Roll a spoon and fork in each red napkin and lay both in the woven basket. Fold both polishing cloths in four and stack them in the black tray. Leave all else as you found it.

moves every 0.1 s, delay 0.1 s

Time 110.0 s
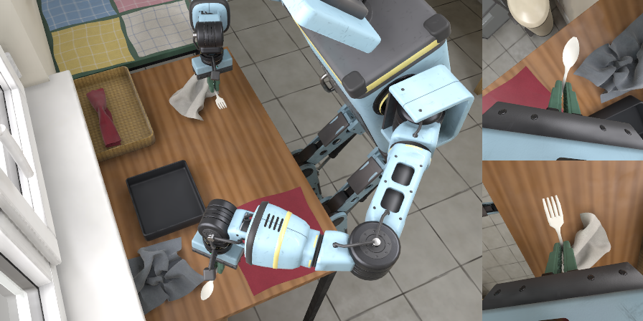C555 R483768497500600500408500461006e487718576 L492770354496599490407500538006e569712340

R491501473 L506500517500482499500
R490502473 L506501518500482499500
R489502472 L505501519500483500500
R489503471 L505501519500483500500e496499502
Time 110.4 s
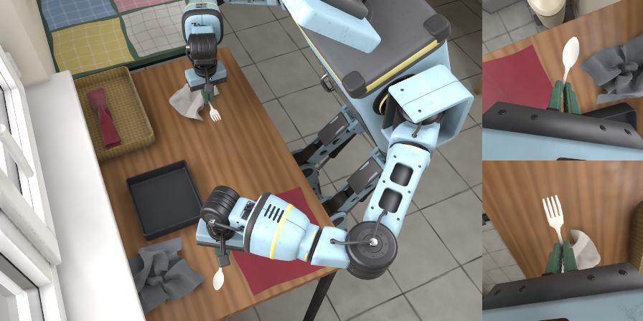C555 R479768485500600500408500461006e482721564 L494770362499599489401500512006e568713341

R489503470 L505500520500482499500
R489504470 L504500520500482499500
R488505469499500500500 L504501521500483500500
R488506469 L503502520500483500500
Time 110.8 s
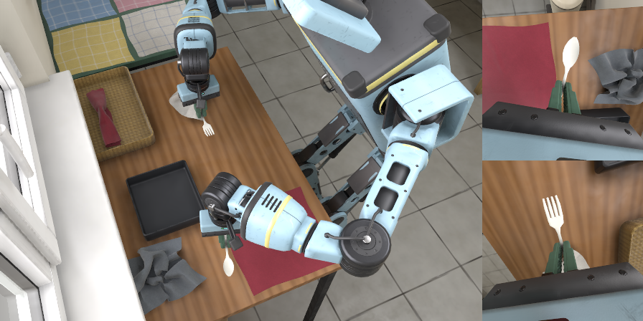C555 R475770472500600500408500461006e478723551 L496771370501599489401500486006e566713342

R488507470 L503502520501483500500
R490506475 L502502517501486500500
R493505480 L502502514500490500500
R496502489 L501501508500495499500
